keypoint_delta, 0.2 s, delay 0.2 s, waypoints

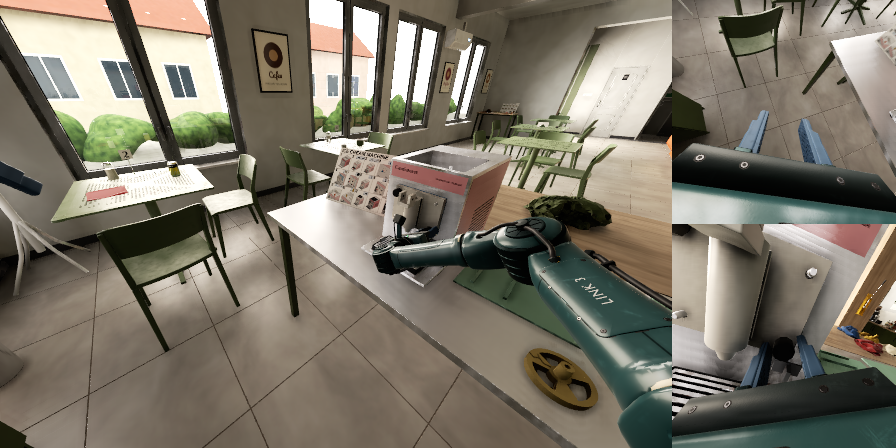R 288 373 595, 76 0 65, 56 -53 -64, 36. L -471 115 303, -13 77 63, 98 0 20, 43. Base. Camera 527, 0 50 86, 100 0 0

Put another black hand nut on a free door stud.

R470500467499500500499500501 L500500500 B500500500
